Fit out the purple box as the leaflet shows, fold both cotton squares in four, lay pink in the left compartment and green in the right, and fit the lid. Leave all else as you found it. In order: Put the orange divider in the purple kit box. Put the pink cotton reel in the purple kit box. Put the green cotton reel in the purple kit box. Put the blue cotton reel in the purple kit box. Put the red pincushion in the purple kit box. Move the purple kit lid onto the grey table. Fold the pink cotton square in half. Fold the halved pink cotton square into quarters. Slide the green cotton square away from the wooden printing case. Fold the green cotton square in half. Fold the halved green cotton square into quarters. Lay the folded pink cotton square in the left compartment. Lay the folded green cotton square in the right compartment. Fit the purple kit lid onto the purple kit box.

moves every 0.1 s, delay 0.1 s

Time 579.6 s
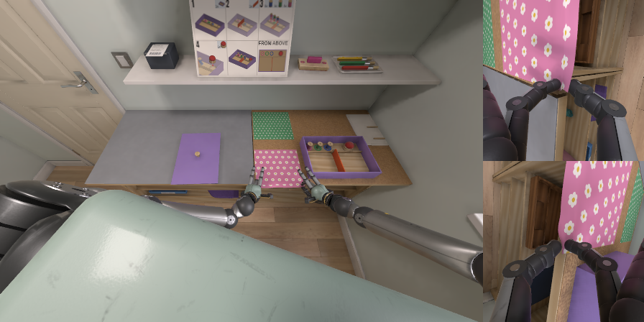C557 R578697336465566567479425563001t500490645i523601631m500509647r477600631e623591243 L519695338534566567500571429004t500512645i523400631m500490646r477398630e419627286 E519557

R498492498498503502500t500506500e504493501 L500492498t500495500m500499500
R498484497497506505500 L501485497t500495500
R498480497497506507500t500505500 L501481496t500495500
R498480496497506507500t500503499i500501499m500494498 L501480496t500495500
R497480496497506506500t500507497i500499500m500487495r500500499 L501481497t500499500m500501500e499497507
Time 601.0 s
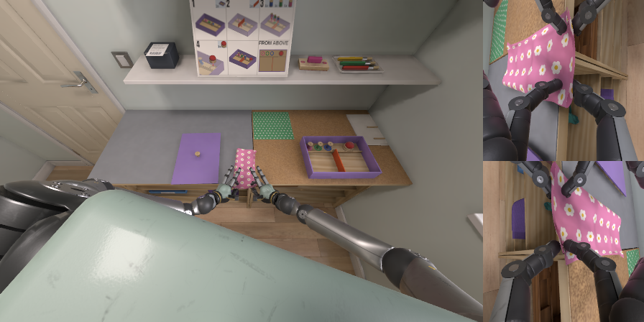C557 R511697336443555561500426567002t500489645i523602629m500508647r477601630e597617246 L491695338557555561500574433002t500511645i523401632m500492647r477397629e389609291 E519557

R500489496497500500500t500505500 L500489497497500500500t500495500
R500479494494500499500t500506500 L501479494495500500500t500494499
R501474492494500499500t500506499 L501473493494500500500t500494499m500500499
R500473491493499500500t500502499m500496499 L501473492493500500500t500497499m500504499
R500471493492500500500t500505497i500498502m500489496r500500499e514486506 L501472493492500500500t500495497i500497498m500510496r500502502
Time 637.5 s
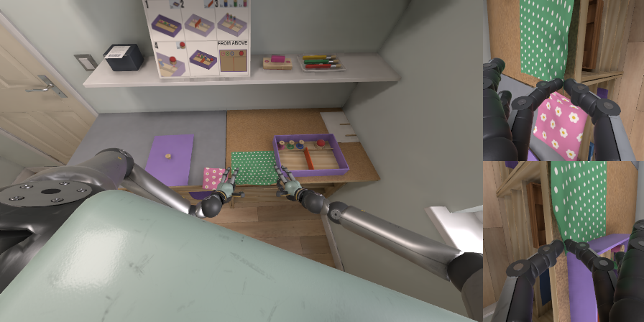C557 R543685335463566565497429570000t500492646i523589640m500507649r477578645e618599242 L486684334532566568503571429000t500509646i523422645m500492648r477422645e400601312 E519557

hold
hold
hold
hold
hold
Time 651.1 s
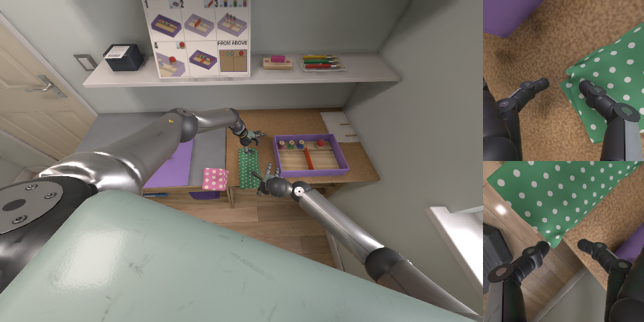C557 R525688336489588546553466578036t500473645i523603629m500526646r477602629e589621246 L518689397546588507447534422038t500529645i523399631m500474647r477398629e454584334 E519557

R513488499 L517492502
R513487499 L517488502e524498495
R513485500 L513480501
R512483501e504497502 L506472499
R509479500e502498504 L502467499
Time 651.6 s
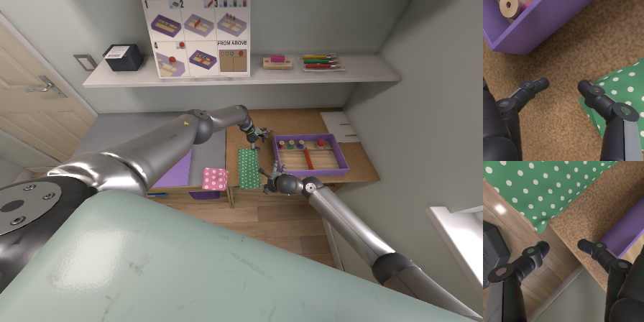C557 R532681337489588546553466578036t500473645i523603629m500526646r477603629e592620244 L526683399546588508447534422037t500528645i523399631m500474647r477398629e458579335 E519557

R505475500e497500505 L500468498
R502481499 L500476498
R501491499
hold
hold
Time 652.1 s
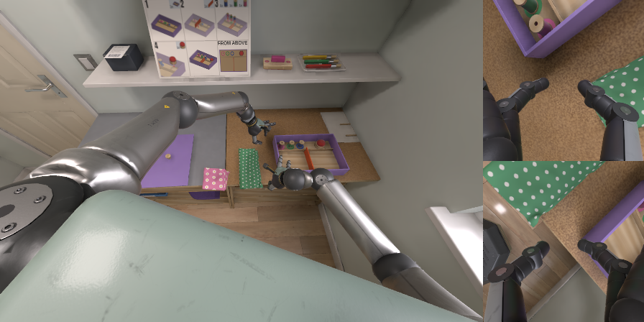C557 R534673337489588546553466578036t500473645i523603629m500526646r477603629e592621245 L527672399546588508447534422037t500528645i523399631m500474647r477398629e452573338 E519557

hold
hold
L499498498
R499500499
R499500499
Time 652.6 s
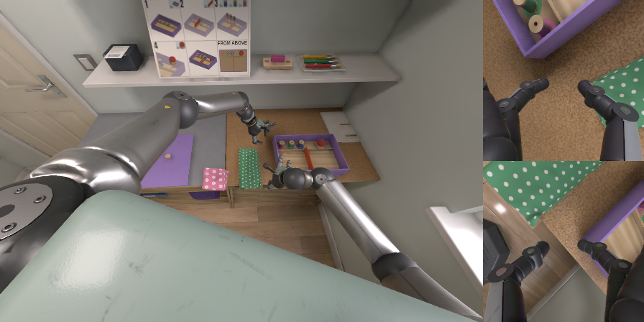C557 R534673337489588546553466578036t500473645i523603629m500526646r477603629e592621244 L527672399546588508447534422037t500528645i523399631m500474647r477398629e452573338 E519557

L499499498
hold
hold
R499499497502497500500t500497500m500502500 L491499487502498498500t500502500m500498500
R498499496504495500500t500494500m500506500 L483498477504495497500t500505500m500495500e445507500
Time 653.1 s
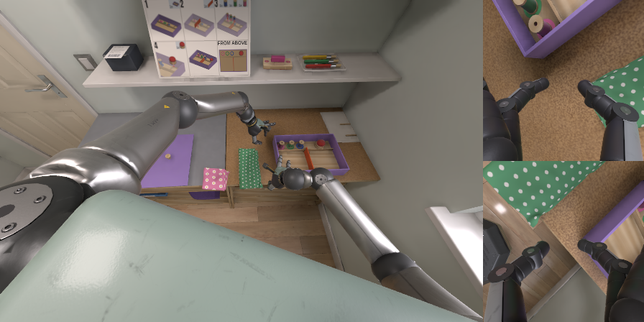C557 R533673336488588546551465579036t500472645i523603629m500526646r477603629e592620244 L526672397547588509449536422037t500528645i523399631m500473647r477398629e446573339 E519557

R497499495506492500500t500491500m500509500 L475496470505494495500t500509500m500492500e433514493
R496499494508489501500t500489500m500511500 L472494465507493494500t500511500m500490500e430516485
R497500493509487502500t500489500m500510500 L468495460508492494500t500511500m500490500e430512480
R497499492511485502500 L468494457508491493500e436507476
R497500491512483502500 L468495456508491493500e442506472
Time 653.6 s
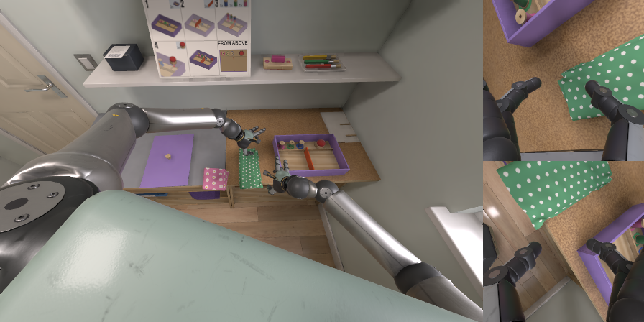C557 R532673334476580555535454582062t500459645i523603629m500539646r477603629e604616237 L511669379553580527465550421061t500540645i523399631m500461647r477397629e409579331 E519557

R496500491513483503500 L469495456509491493500m500498500e449504470
R496501491513482503500 L468496455509491492500e454503468
R496500491513482502500 L468496456508491492500
R496500492513482502500 L468497455508491493500
R495502492512483502500 L469497455509491493500
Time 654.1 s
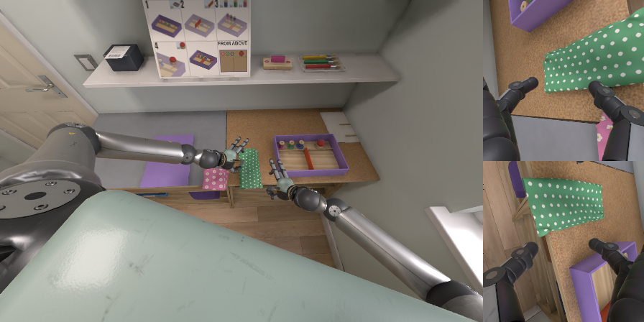C557 R529673330454564561510435576065t500457645i523603629m500540646r477603629e611611229 L493667356556567549487565425065t500542645i523399631m500459647r477397629e384581313 E519557

R494506494510486502500 L473502456509492493500
R491512496507489502500 L483511457508493494500
R488517498505492501500 L496520463506494495500e510532487
R487520500503495501500 L510527473504496497500
R488521501502498501500 L520530482
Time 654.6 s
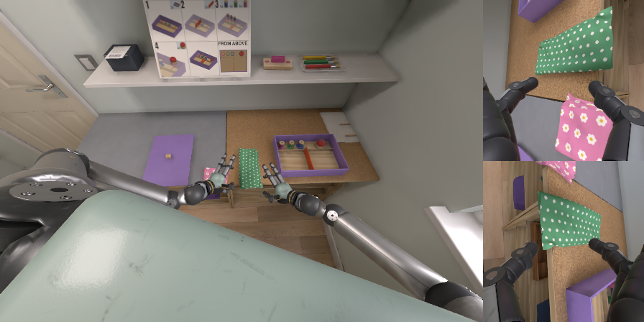C557 R524680329441556558497426567065t500457645i523603629m500540646r477603629e609614230 L486674338555556562503574432065t500542645i523399631m500459647r477397629e383593303 E519557

R488520501 L523531485
R489518501 L522529486
R490517501 L520526487
R492513500 L515519491e520518499
R495506500 L508509495
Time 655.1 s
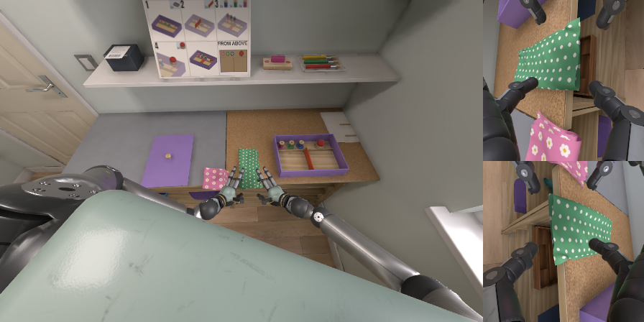C557 R518689330440555559498426567065t500457645i523603629m500540646r477603629e602618232 L497688331555555563503574433065t500542645i523399631m500459647r477397629e394606301 E519557

R499501500
hold
hold
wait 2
R501499499 L501500500
L501500501
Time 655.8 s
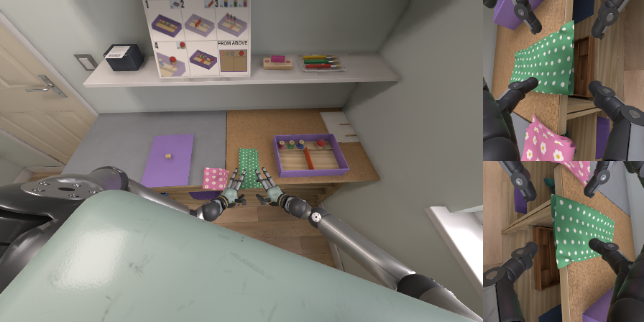C557 R518690330440555559498426567065t500457645i523603629m500540646r477603629e601619232 L498689331555555563503574433065t500542645i523399631m500459647r477397629e396608301 E519557

hold
hold
hold
R502509502 L501509501
R503519504 L503519504
R503522507 L504522507
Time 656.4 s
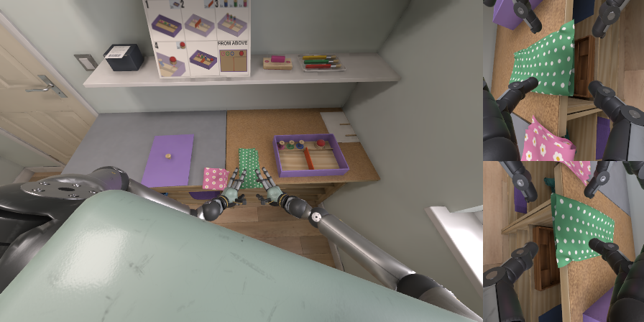C557 R518692331440555559498426567065t500457645i523603629m500540646r477603629e601619233 L498691332555555563503574433065t500542645i523399631m500459647r477397629e397609301 E519557

R503519510 L502519510
R502511513 L501512512
R500503515 L500503514
R499498516 L500498515e502494509
R500497514 L499496514
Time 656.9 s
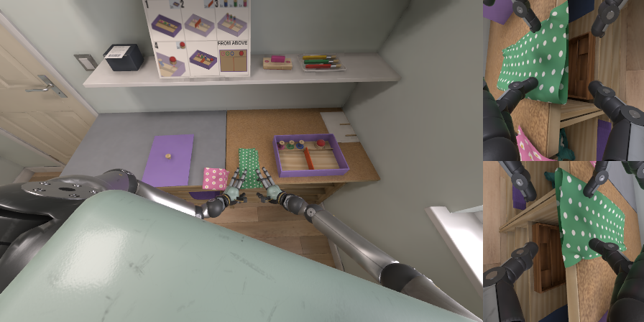C557 R519700338440555559498426567065t500457645i523603629m500540646r477603629e594621240 L499699339555555563503574433065t500542645i523399631m500459647r477397629e401610302 E519557

R500494512 L499494513
R500493509 L499493510
R500494505 L500494505
hold
L500499499
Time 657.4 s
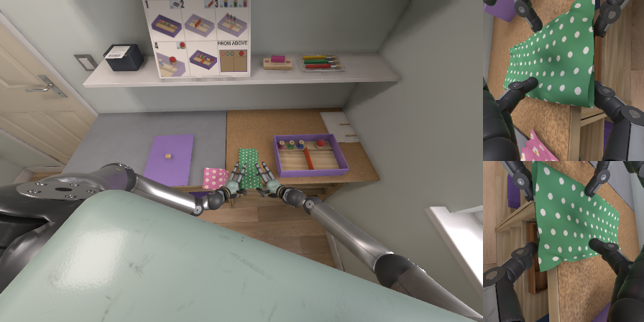C557 R519698343440555559498426567065t500457645i523603629m500540646r477603629e594621242 L499696344555555563503574433065t500542645i523399631m500459647r477397629e401608304 E519557

hold
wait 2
R500499498t500502500m500498500 L500499498t500498500i500498498m500502500
R500499497t500505500m500495500 L500499496t500495500m500505500
R500498496 L500499496
R500498496t500505500m500495500 L501498496t500495500i500498498m500505500
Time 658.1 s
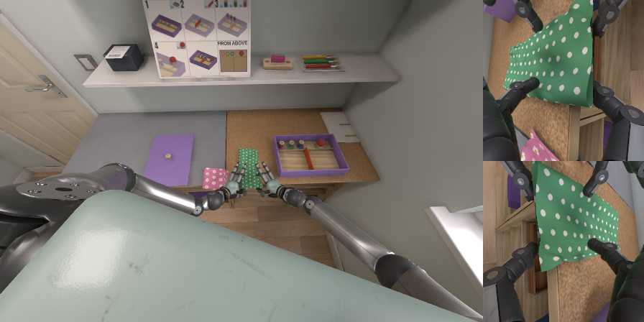C557 R519698342440555559498426567060t500460645i523603629m500538646r477603629e594621242 L499696343555555563503574433060t500540645i523399631m500462647r477397629e400608304 E519557

R501499497t500505500m500495500 L501498496t500495500m500505500
R501499497t500505500m500495500 L500499496t500495500m500505500
R500498496t500505500m500495500 L500499497t500495500m500505500
R500498496t500505500m500495500 L500498497t500495500m500505500
R500499496t500505500m500495500 L500498497t500495500m500505500
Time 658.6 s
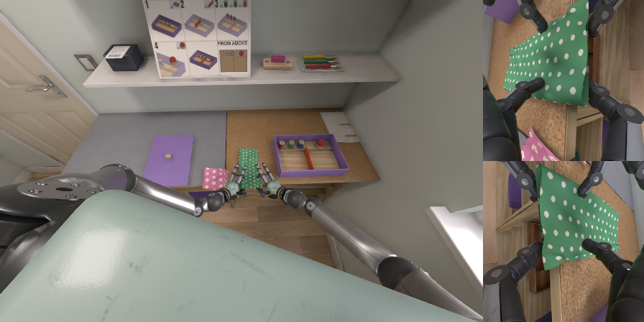C557 R519697341441555559498426567047t500466645i523603629m500531646r477603629e595621241 L499696342555555563503574433047t500534645i523400631m500469647r477397629e400609303 E519557

R500499497t500505500m500495500 L500499496t500494500m500505500
R500499497t500505500m500495500e503498502 L500499496t500494500m500505500
R500499496t500505500m500495500 Lt500494500m500505500
R500499496t500505500m500495500 L500499497t500494500m500505500
R501499497t500505500m500495500 L500499496t500494500m500505500
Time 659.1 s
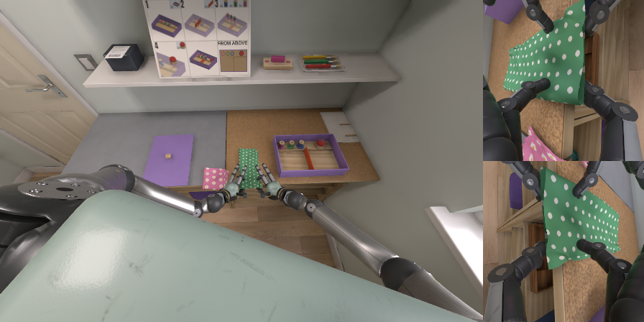C557 R519697339440555559498426567032t500473645i523603629m500523646r477603629e596620240 L499696340555555563503574433031t500525645i523400631m500477647r477397629e400609303 E519557

R501499497t500505500m500495500 L500499496t500494500m500505500
R500499496t500505500m500495500 L501499497t500494500m500505500
R500499496t500505500m500495500 L501499497t500494500m500505500
R500499497t500505500m500495500 L500499496t500494500m500505500
R500499497t500505500m500495500 L500499496t500494500m500505500
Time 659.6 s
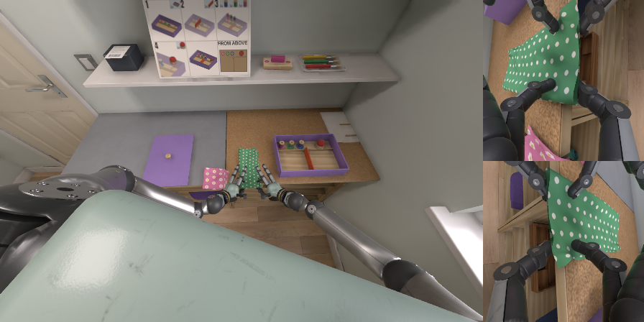C557 R519697338440555559498426567018t500480645i523603629m500516646r477603629e596620239 L499696339555555563503574433016t500517645i523400631m500484647r477397629e400609302 E519557

R500500496t500505500m500495500 L500499496t500494500m500506500
Rt500505500m500495500 Lt500494500m500506500
R500499497t500505500m500495500 Lt500494500m500506500
Rt500505500m500495500 L500500498t500494500m500506500
Rt500505500m500495500 Lt500494500m500506500
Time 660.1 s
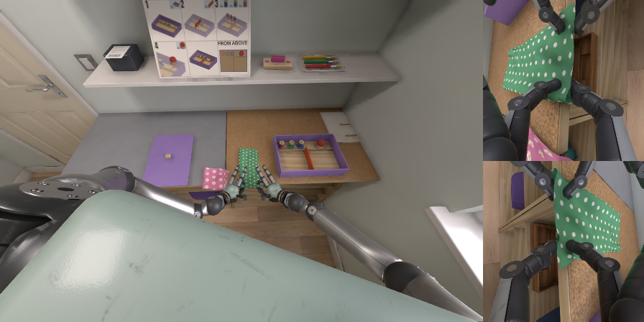C557 R519697337440555559498426567004t500487645i523603629m500509647r477603629e597620238 L499695338555555563503574433002t500509646i523400631m500490648r477397629e400610302 E519557

Rt500505500m500495500 Lt500494499m500503499
R500498499t500505500m500495500 L500498498m500504498
R500489497497500500500t500505500m500494500 L501490496497500500500t500494497i500499499m500512495r500501501
R501479493494500499500t500506499m500493499 L501480494495500500500t500491495i500502501m500518492r500504503e489486508
R501474492493500499500t500504499m500495498 L501474493494500500500t500488494i500505504m500522490r500507506e487482510
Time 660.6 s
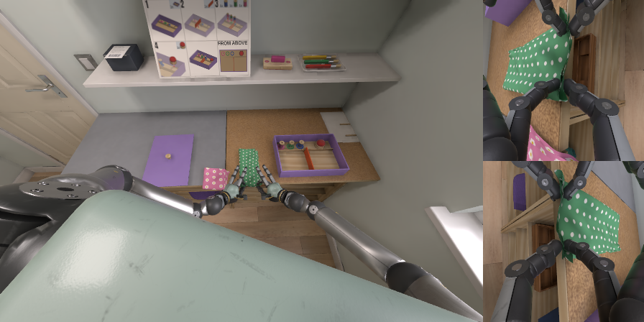C557 R519692336441558556497429570000t500489646i523603629m500507649r477603629e600618238 L499691337555557561503571430000t500507645i523401633m500490648r477399631e397607303 E519557

R500474491493499500500t500509496i500499501m500488494r500498502 L501472492493500500500i500506505r500506505
R500472492493499500500t500513494i500496504m500482491r500495505 L501472492492500500500i500505503r500506505
R500470493492500500500t500515493i500492506m500479489r500494505 L501471494492500499500i500503502r500506505
R500469493492500499500i500493506r500493505 L500469494492500499500i500503502r500506504
R500468494492500499500i500494505r500494505 L500467495492500499500i500506504r500505503e487476509
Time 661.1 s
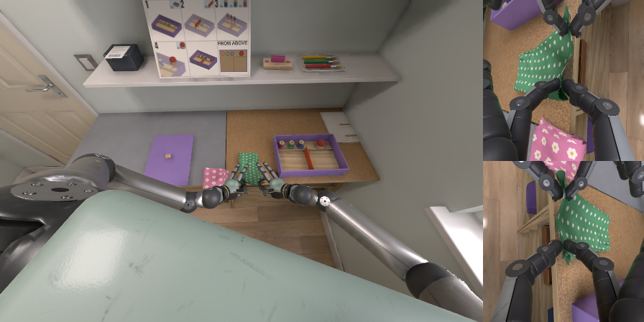C557 R519677332441565548497439579000t500490646i523596635m500506648r477596634e606613239 L499676333555565552504561421000t500507645i523409639m500491648r477408638e389596306 E519557

R500468494492500500500i500493505r500493505 L500467494492500500500i500505503r500504502
R500467495492499500500r500493504 L501467495492500500500i500503502r500505503
R500468495492499500500r500494504e507485519 L501469495492500499500i500501501r500506503
R500473495492500500500i500495503r500493504 L501473495492500499500i500502501r500506503
R500483497i500495503r500493504 L500483497i500500499r500505502
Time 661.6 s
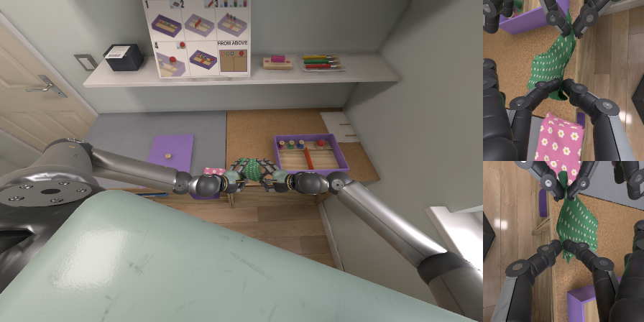C557 R519661329441572537497452588000t500490646i523588640m500506648r477587641e611606246 L500659330556571542504548412000t500507645i523414642m500491648r477417643e383584310 E519557

R500494498i500495503r500495503 Li500498499r500505502
Rr500496502 Li500501500r500504502
Ri500498501r500497501 Li500503502
Ri500498501 Li500499499
Rr500498501
